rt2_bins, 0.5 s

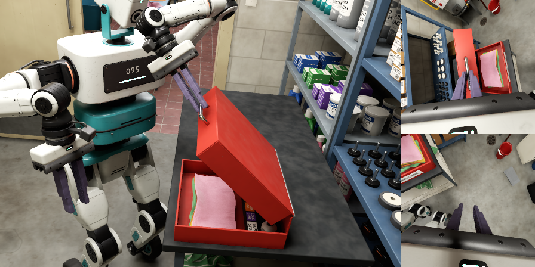R 434 -351 176, 17 3 -98, 21 -98 0, 32. L 461 8 345, 64 19 -74, -54 -56 -62, 10. Base. Camera 1078 -620 780, -60 62 -51, 68 73 9

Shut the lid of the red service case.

0 128 128 128 128 128 128 192 123 123 119 128 129 129 255 128 128 128
